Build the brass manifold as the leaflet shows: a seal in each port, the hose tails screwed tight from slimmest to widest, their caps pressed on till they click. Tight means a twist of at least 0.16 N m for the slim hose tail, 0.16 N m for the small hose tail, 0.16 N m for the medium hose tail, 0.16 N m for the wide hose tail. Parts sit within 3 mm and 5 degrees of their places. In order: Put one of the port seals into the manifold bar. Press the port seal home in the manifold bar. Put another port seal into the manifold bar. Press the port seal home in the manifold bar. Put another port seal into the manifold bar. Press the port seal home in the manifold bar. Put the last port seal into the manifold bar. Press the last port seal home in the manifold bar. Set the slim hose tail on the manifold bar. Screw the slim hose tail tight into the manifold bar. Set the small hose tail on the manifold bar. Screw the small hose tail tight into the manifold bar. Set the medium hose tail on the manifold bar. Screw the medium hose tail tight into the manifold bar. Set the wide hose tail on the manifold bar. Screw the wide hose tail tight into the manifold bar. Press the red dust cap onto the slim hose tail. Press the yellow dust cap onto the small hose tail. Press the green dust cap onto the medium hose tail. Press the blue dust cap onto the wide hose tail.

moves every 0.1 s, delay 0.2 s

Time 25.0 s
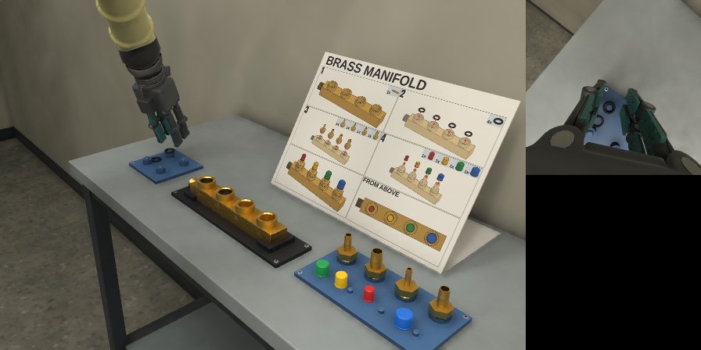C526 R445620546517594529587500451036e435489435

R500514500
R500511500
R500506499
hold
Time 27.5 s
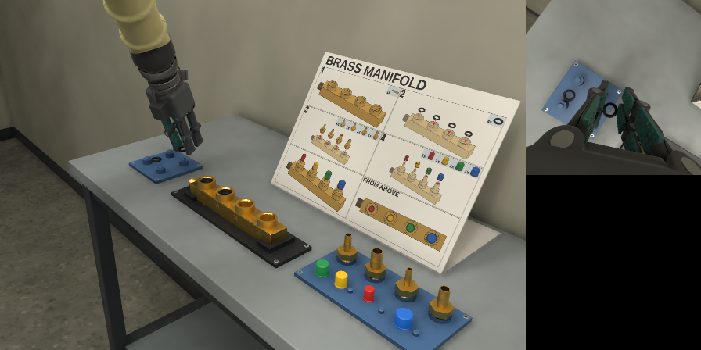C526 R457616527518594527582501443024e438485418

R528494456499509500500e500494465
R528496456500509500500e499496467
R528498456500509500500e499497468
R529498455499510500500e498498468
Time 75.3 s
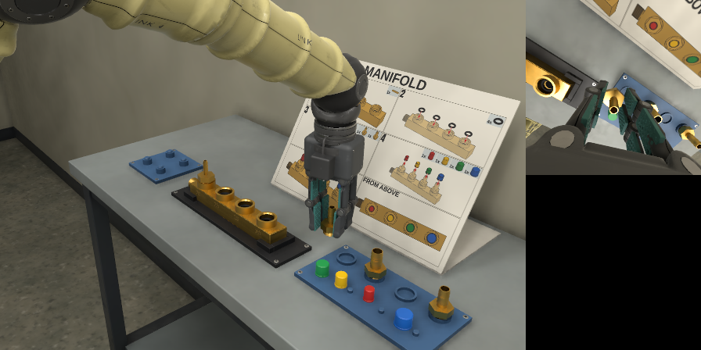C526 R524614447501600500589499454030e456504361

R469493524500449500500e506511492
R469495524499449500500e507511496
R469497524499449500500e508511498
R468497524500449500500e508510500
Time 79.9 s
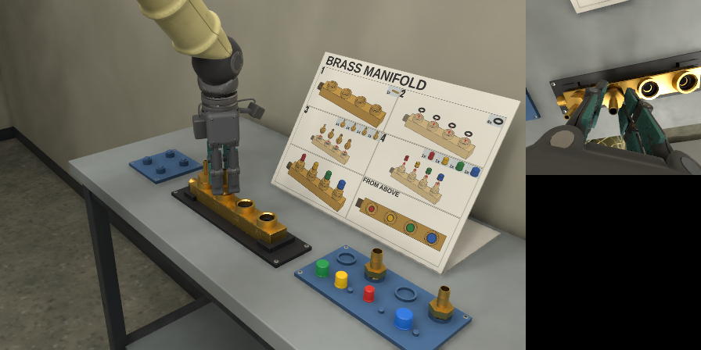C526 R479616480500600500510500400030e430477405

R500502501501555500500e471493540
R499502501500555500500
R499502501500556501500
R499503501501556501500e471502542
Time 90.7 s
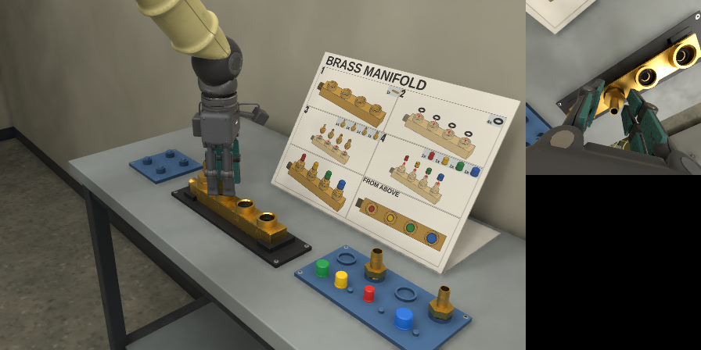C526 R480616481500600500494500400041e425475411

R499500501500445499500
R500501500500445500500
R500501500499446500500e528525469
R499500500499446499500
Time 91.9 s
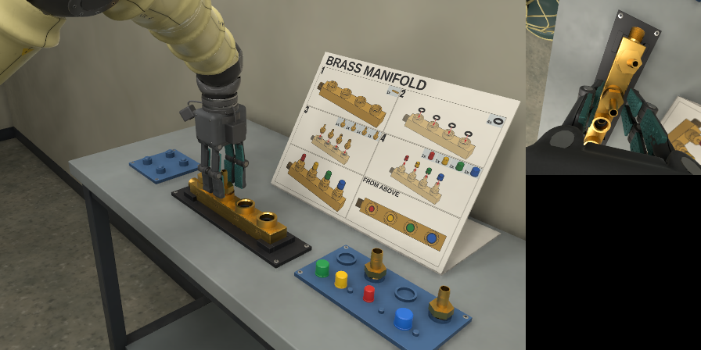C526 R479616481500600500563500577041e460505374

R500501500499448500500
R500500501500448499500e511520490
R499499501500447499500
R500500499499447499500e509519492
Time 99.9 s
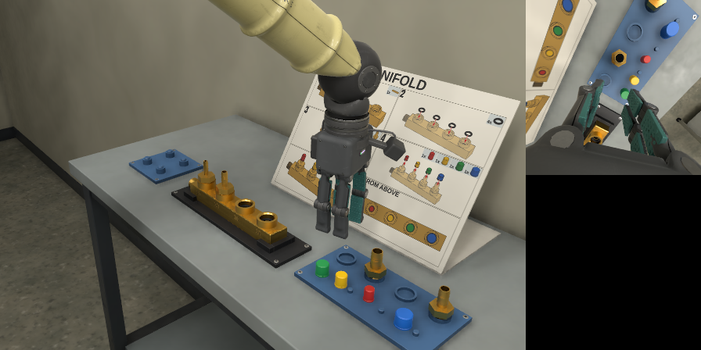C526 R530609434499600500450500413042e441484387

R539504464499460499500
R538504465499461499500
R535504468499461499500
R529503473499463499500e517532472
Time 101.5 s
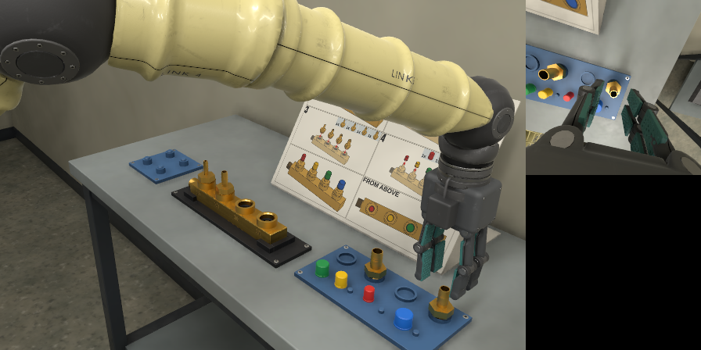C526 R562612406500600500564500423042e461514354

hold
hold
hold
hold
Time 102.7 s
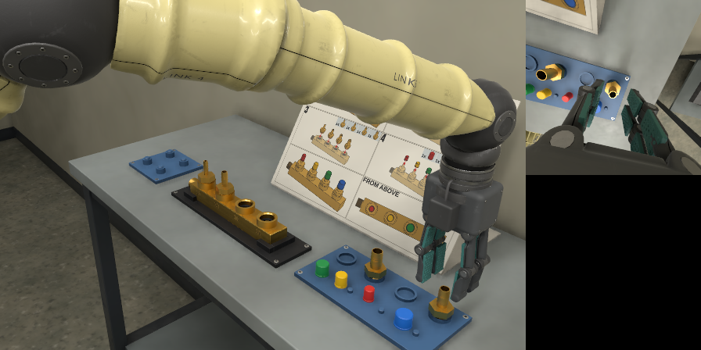C526 R562613406500600500564500423042e461514354

R499499500
hold
hold
hold
hold
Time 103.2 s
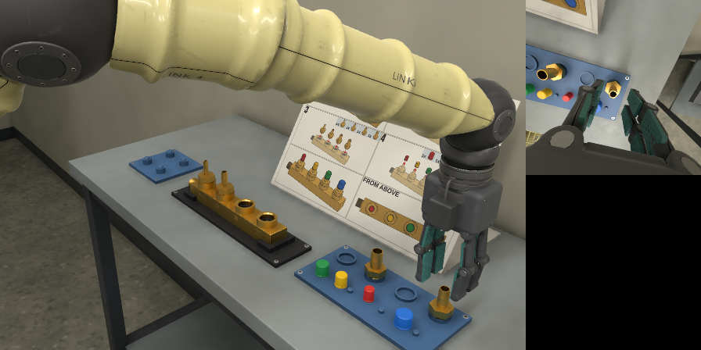C526 R562613406500600500564500423042e461514354

hold
R499507501
R499515501
R500520501
R500520501
R499517501e505509498
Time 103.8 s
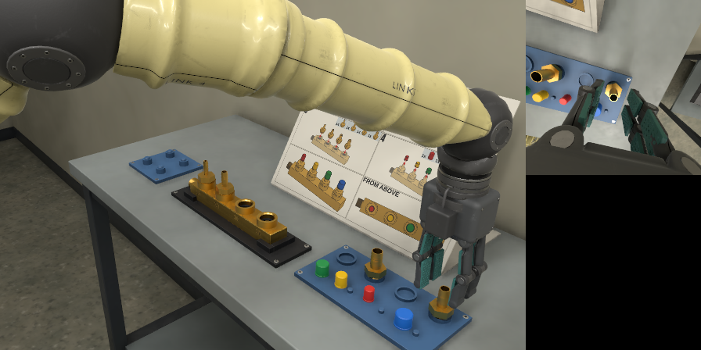C526 R562616406500600500564500423042e462515354

R498514501
R499508500
hold
hold
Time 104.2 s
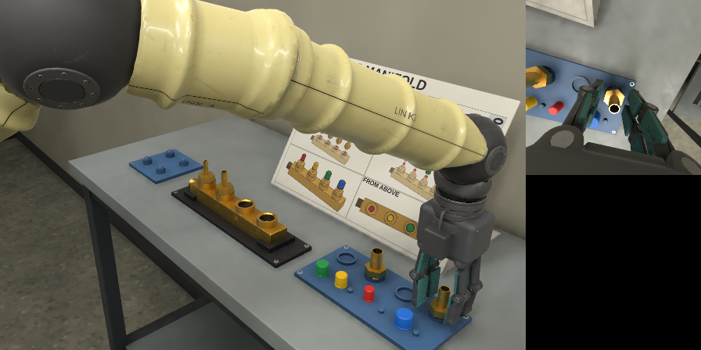C526 R562625407500600500564500423042e464518354

hold
R499499501500500500478
hold
hold
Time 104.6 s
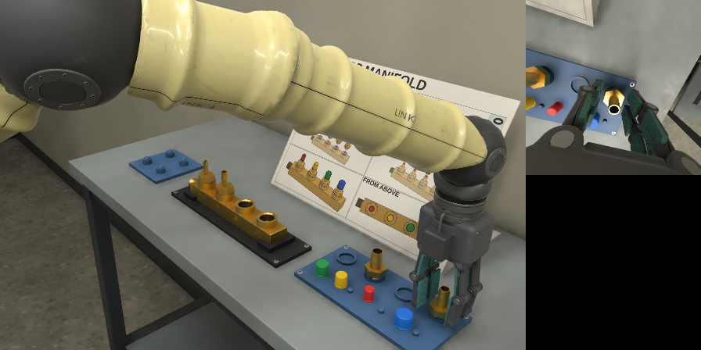C526 R562625407500600500564500423042e464519354

hold
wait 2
R498488501
R495477504500497500500
R485469513500486500500
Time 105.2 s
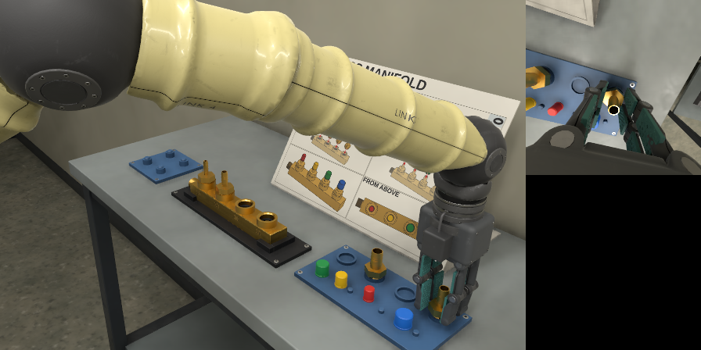C526 R562625407500600500564500423030e464519354

R474468522500475500500
R466473529499463500500e488491486
R462482533499455500500e492499484
R461491535499452500500e496503486
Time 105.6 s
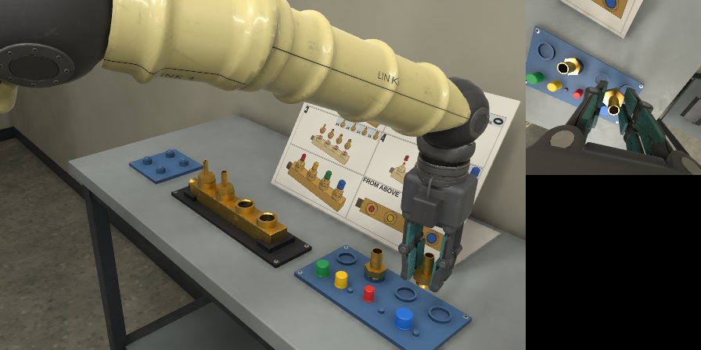C526 R556614411500600500578500438030e459513352

R461496535500451500500e498505488
R461500533500452501500e500506490
R461501533500452501500e502507493
R461499535500452500500e503507496
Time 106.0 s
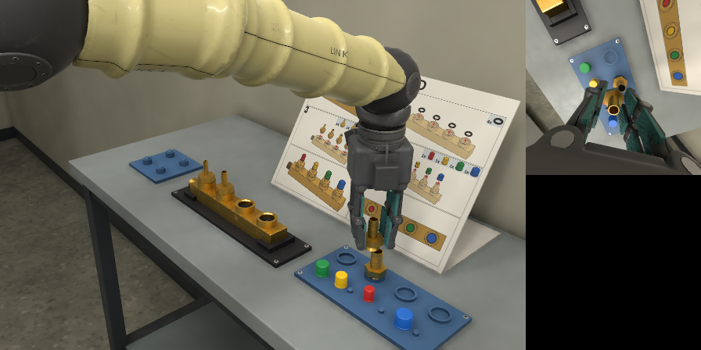C526 R537609428501600500599499513030e457512346

R460499536500451500500e504507498
R460499535500452500500e506506502
R460499534500452500500e506506504
R460499534500452500500e507506507
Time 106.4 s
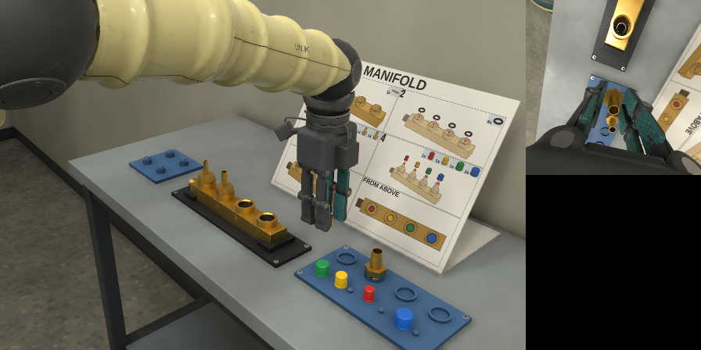C526 R520609443500600500565500576030e458515345

R461500534500452500500e508505510
R462500534500452500500e508504513
R464500531500453500500e508504514
R470500526500454500500e508506512
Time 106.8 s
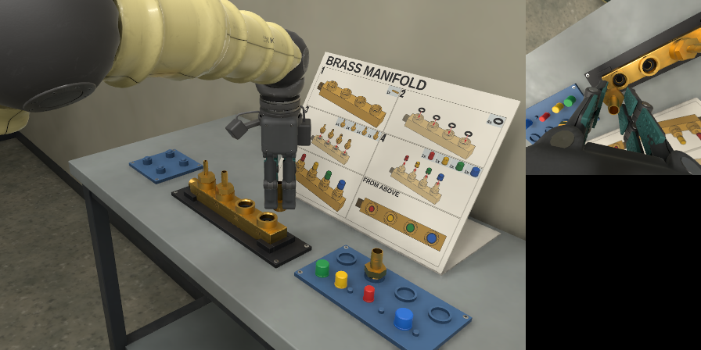C526 R503609457501600500497500600030e460517348

R475500521500458500500e508507510
R483501514500469500500
R490502509500481500500
R496502504500491501500
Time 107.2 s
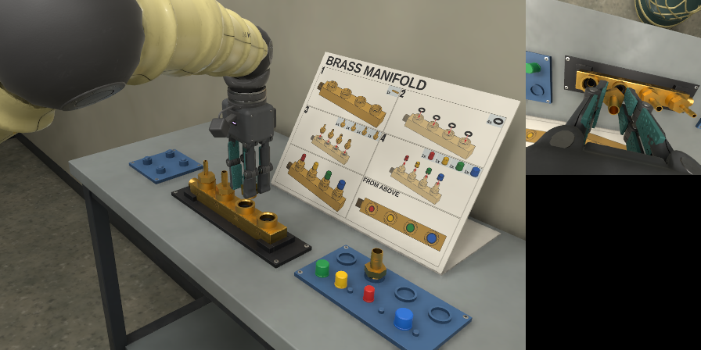C526 R491609467500600500437500578030e464518353

hold
R500499500
hold
hold
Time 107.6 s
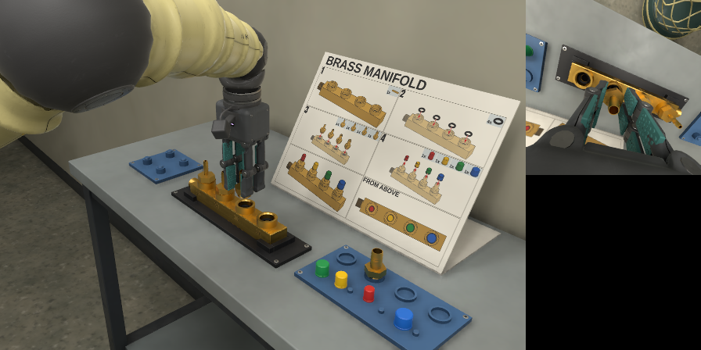C526 R490610469499600500428500569030e465519355

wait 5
R500500500
hold
hold
hold
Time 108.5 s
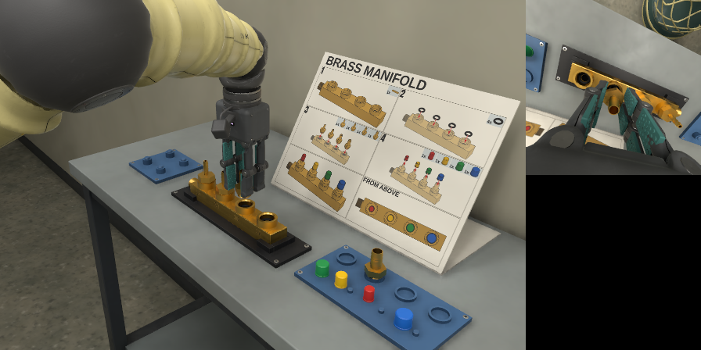C526 R490610469500600500428500569030e465519355

R499507500
R500514501
R500514501
R500510500500504499500
R499505500500522500500e498496503
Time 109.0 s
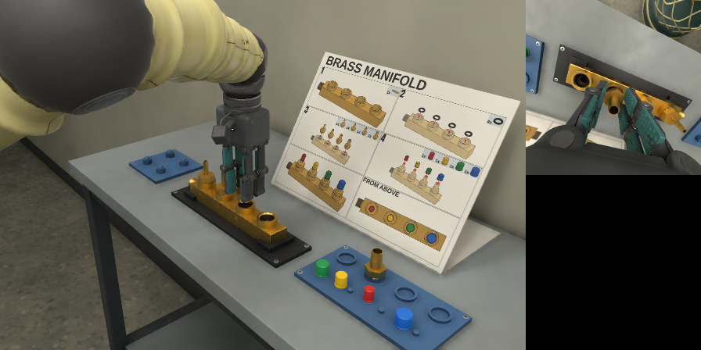C526 R490612469499600500428500569030e465520355

R499504500501542501500e495490505
R499504500501551501500e492484508
R499504500500553501500e491481511
R499504500500554501500e490480512
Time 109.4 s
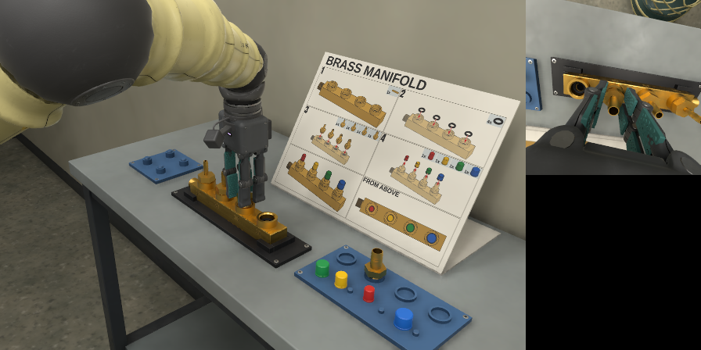C526 R490615469500600500454500589030e464518357

R499504500501555501500e488478514
R499504500501556501500e487476516
R499504501501556501500e486476518
R499504501501556501500
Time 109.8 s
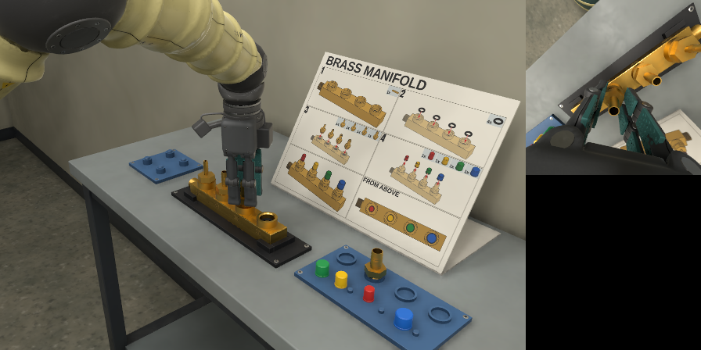C526 R490615469500600500532500595030e460508362

R500504501501556501500
R500504501501556501500
R500503501501556501500e480475528
R500503501501556501500
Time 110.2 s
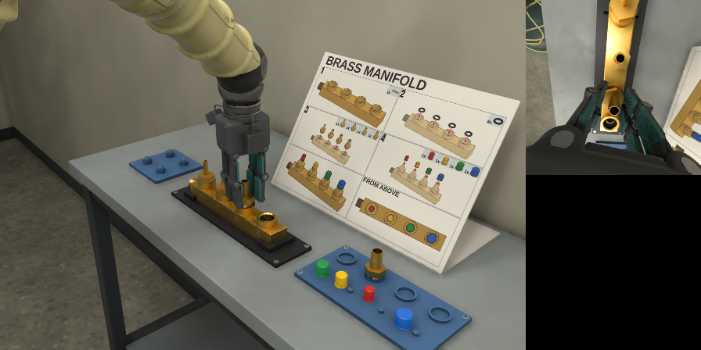C526 R490615468500600500587500549030e452497370

R500503501501556501500
R500503502500555501500e476477538
R500503502500556501500
R501503501500556501500
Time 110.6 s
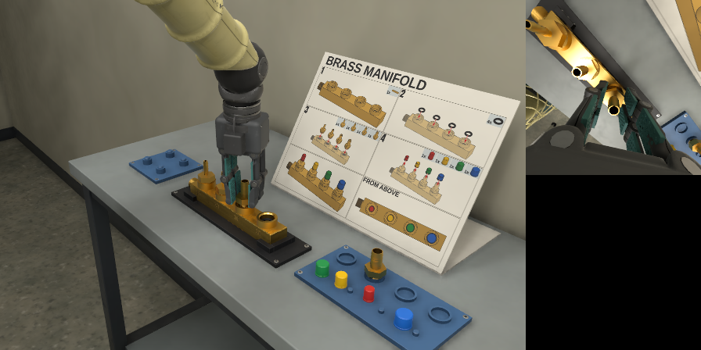C526 R490615468500600501595500468030e442486383

R501503501500556500500e475483542
R501503501500555500500
R501503501501556500500
R501503501501557500500
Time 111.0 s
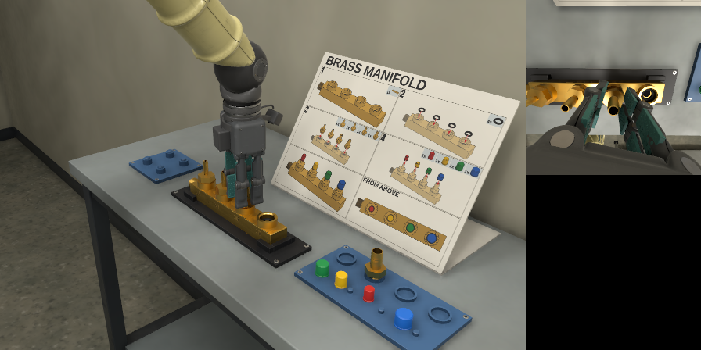C526 R490616468500600500530500405030e431477400

R501503501500557500500
R501503500500555501500e476498544
R501503500501555500500
R501503500500556500500
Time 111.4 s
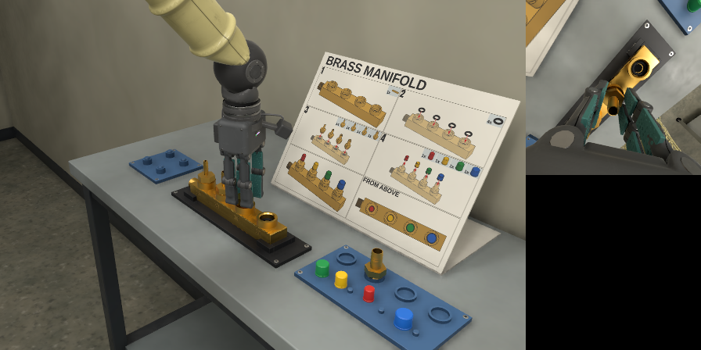C526 R490616469500600500448500414030e420473419

R500503500500556500500e477506546
R500503500500556500500
R500503500500555501500
R500503500500556501500
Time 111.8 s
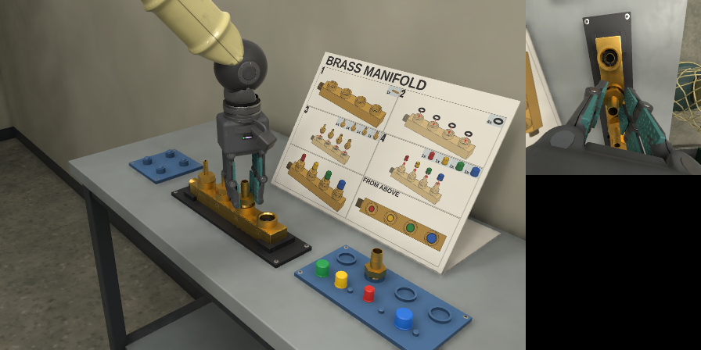C526 R490616469500600501402500481030e409473437

R500503500500555501500e480517544
R500503500500538500500
R499503500499515500500
hold
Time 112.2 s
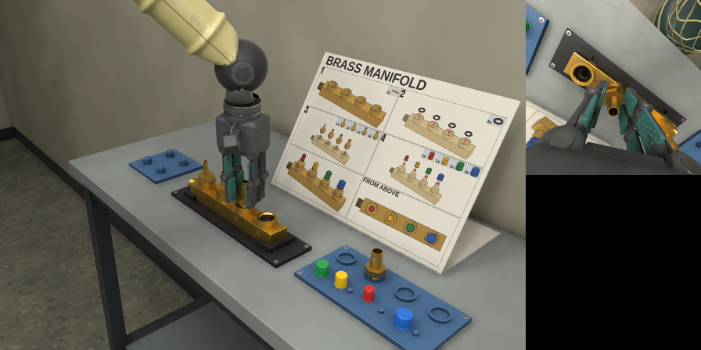C526 R490616469500600501420499559030e400479455

hold
R499503500500500500515
R499503500500500500511
hold
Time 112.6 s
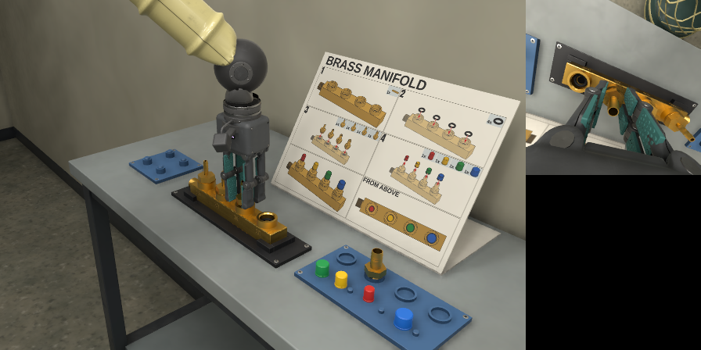C526 R490616469500600500428500569030e398480459

R500500500
R500500500500492500500
R500500500499470500500
R500500499499452500500
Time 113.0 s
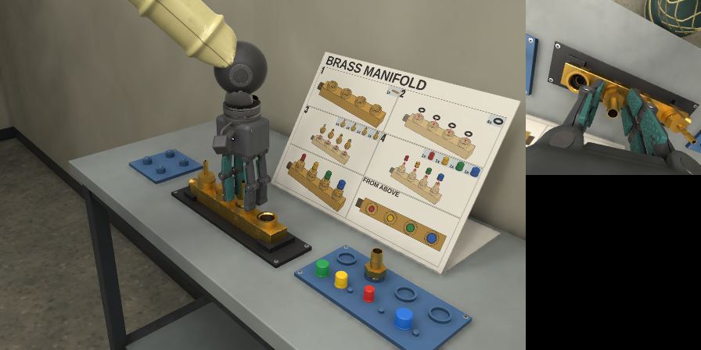C526 R490617469500600500428500569041e398480459

R500499499500446499500
R500498500500445499500e523487453
R499499501499445500500
R500499501499445500500
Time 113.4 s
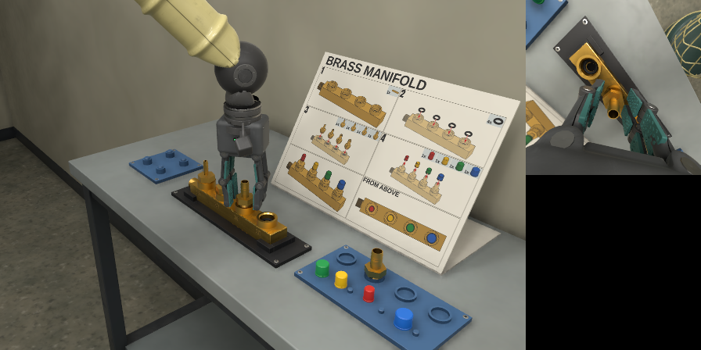C526 R490617468500600500401500515041e405476446

R500499500500445500500
R500499500500446499500e526499454
R500500500499446499500
R500500500499445500500
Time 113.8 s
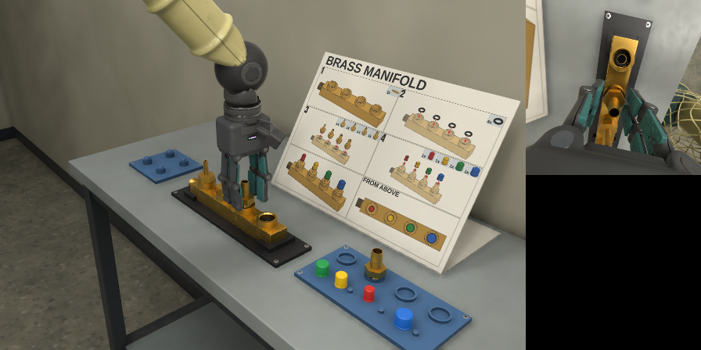C526 R490616469500600500423500436041e415473427

R499499501499445500500
R499499500500446499500e527511456
R500500500500446499500
R500500500499446500500
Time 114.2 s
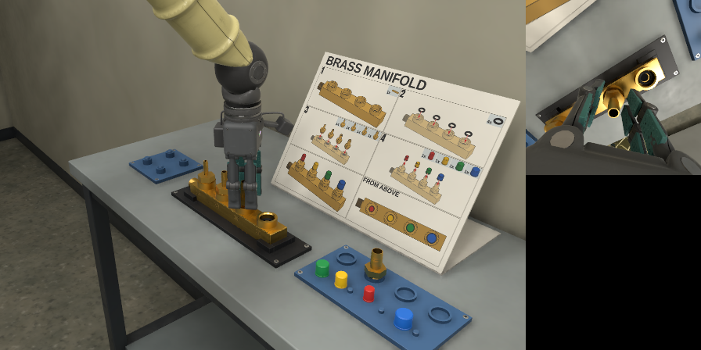C526 R490616469500600500496500400041e426475408

R500500500499446500500e527520461
R499500500499446499500
R499500500500445499500e526524463
R499500500499445500500
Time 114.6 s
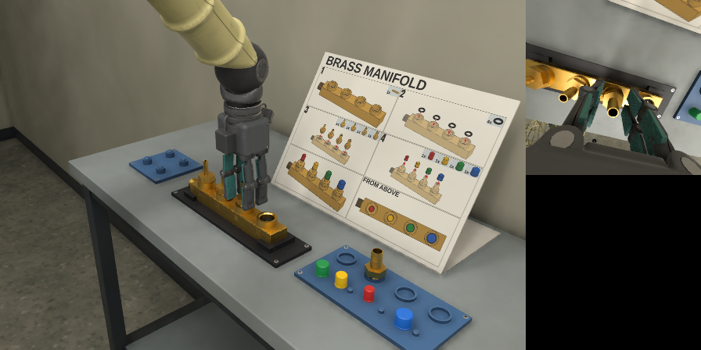C526 R490616469500600500571500430041e438482390

R500500500499445500500e525528468
R500499501500445499500
R499499500500445499500e521528473
R499500500499445499500
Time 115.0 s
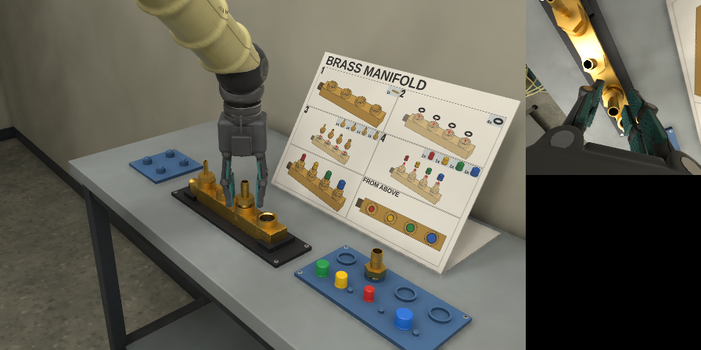C526 R490616469500600500600500506041e449493375

R500500500499446499500e518528479
R500500500499446499500
R499500500499445500500
R499500500499445500500e514525486
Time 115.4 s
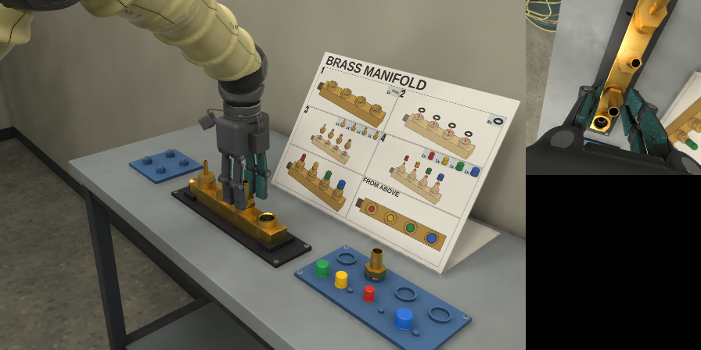C526 R490616469500600500562500578041e457505365

R499500501500446499500
R500500500500448499500e511521489
R499499500499448499500
R499500501499453500500e508517493
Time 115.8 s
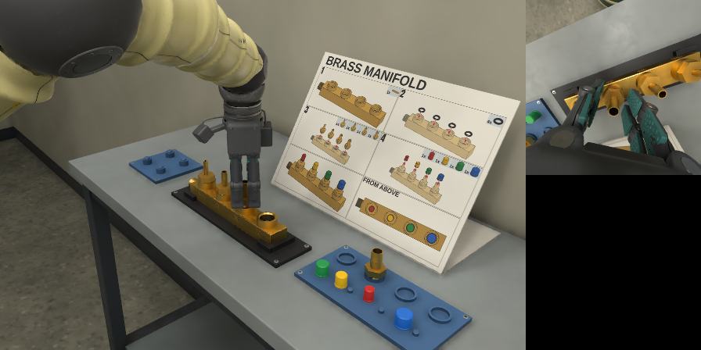C526 R490616469500600500484500599041e463515358

R499499501500472500500
R500500500500491500500
hold
hold
